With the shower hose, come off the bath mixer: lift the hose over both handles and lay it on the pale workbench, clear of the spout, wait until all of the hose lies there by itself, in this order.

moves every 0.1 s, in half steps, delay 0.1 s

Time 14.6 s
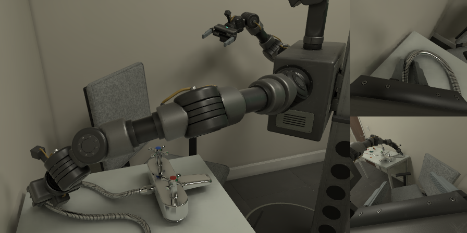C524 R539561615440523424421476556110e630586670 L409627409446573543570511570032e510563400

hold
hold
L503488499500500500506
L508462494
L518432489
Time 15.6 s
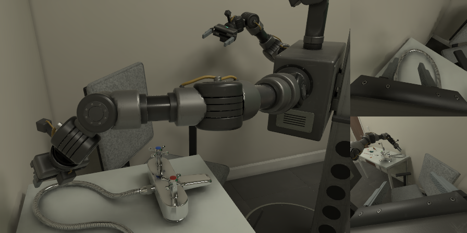C524 R539561615440523424421476556110e630586670 L418607404445572542571514569052e518557394

L551468481494506504500
L545470485495506503500
L540476486495506503500
L538476487495504503500e522510484
L540474488495506503500e534498480
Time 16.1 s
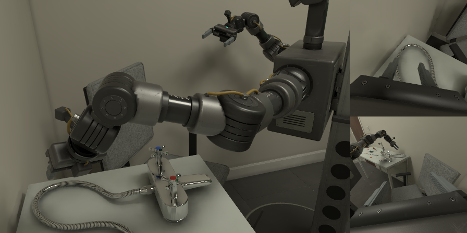C524 R539561615440523424421476556110e630586670 L429600400443571542573520565052e525562388

L558460479492506506500e566474467
L577446471491508508500e596452460
L594440466491510509500e608446462
L594440466491512509500
L577450473493510508500
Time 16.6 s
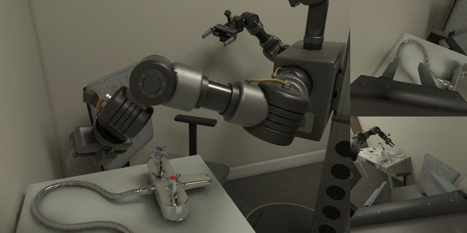C524 R539561615440523424421476556110e630586670 L445588394442571540576529559052e543555380

L558462479494506504500
L531478489497504503500
L512490496
hold
hold
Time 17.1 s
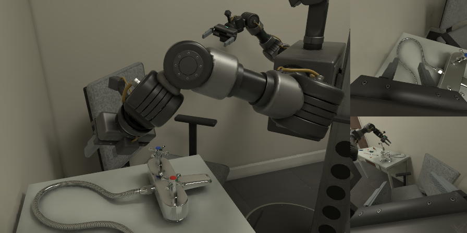C524 R539561615440523424421476556110e630586670 L455581390440570540577534554052e555551377

hold
hold
hold
hold
hold
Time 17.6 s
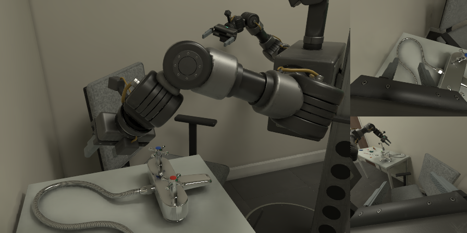C524 R539561615440523424421476556110e630586670 L455582390441570540577534554052e555551377

hold
hold
hold
hold
hold
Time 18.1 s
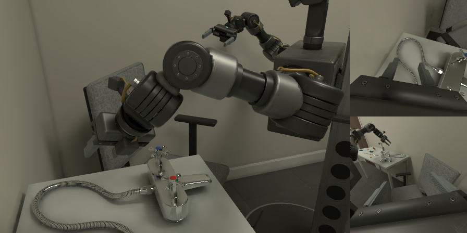C524 R539561615440523424421476556110e630586670 L455582390441570540577534554052e555551377

hold
hold
hold
hold
hold
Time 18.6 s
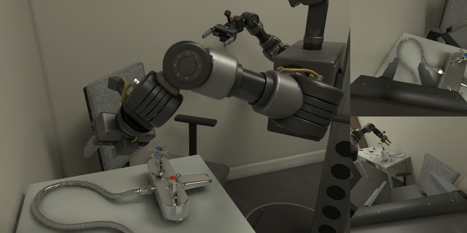C524 R539561615439523424421476556110e630586670 L455582390441570540577534554052e555551377

hold
hold
hold
hold
hold
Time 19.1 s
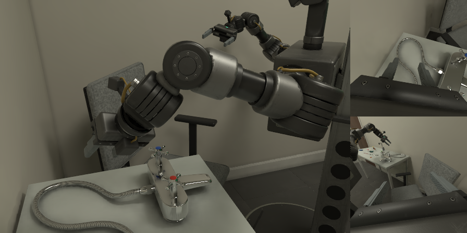C524 R539561615439523424421476556110e630586670 L455582390441570540577534554052e555551377

hold
hold
hold
hold
hold
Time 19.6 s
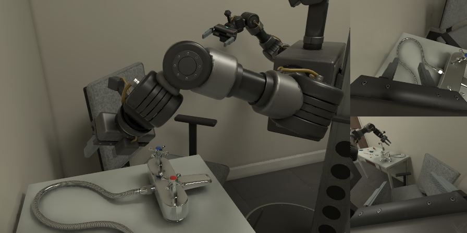C524 R539561615440523424421476556110e630586670 L455582390441570540577534554052e555551377

hold
hold
hold
hold
hold
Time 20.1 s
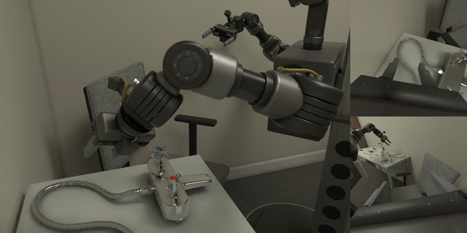C524 R539561615440523424421476556110e630586670 L455582390441570540577534554052e555551377

hold
hold
hold
hold
hold
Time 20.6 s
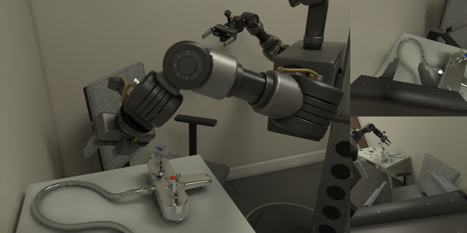C524 R539561615440523424421476556110e630586670 L455582390441570540577534554052e555551377

done
